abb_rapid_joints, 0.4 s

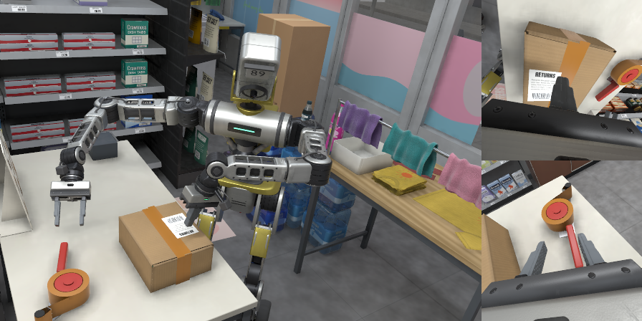R joints 65 79 -75 90 109 -31 -30, 549 -410 141, 71 34 -62, 43 -90 0, 57. L joints 95 11 -91 84 -84 72 -59, 463 -70 177, 7 -30 -95, 74 -62 25, 0. Torso joints 377. Base. Camera 1497 228 956, -88 -14 -46, -22 97 12
T_ROB_R: MoveAbsJ [64.7,79.3,-75.3,89.8,108.8,-31.0,-29.9], vmax, fine, tool0;
T_ROB_R: g_MoveTo 56.6;
T_ROB_L: MoveAbsJ [94.6,11.3,-91.4,84.4,-84.4,72.1,-58.7], vmax, fine, tool0;
T_ROB_L: g_MoveTo 0.0;
Set_torso [376.9];
Set_base [0.0,0.0,0.0];

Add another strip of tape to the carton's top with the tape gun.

T_ROB_R: MoveAbsJ [62.0,69.1,-73.8,76.4,112.2,-31.0,-37.6], vmax, fine, tool0;
T_ROB_R: g_MoveTo 51.6;
